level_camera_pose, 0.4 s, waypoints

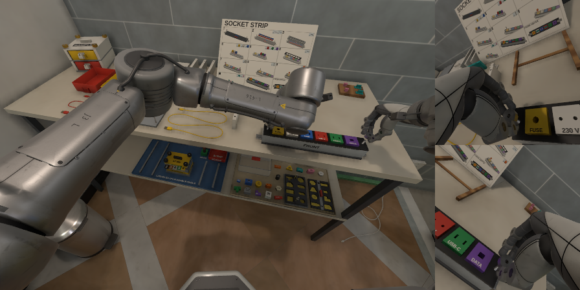R 492 425 418, 2 100 3, 15 -4 99, 17, tips 16 32 134, 25 64 135, 6 67 134, -11 46 60. L 183 431 488, -2 100 3, 26 3 -97, 18, tips 16 -33 134, 25 -66 135, 6 -67 135, -12 -47 60. Base. Camera 1367, 0 75 66, 100 0 0
R623606355502600503515496599017t500500500i500500500m500500500r500500500 L546608372498600503526503403018t500500500i500500500m500500500r500500500 B500500500

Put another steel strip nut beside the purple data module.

R623608355502600503514497599003t498510498i499496499m500494498r500499501 L546608372498600503526503403003t503488497i499503499m500508497
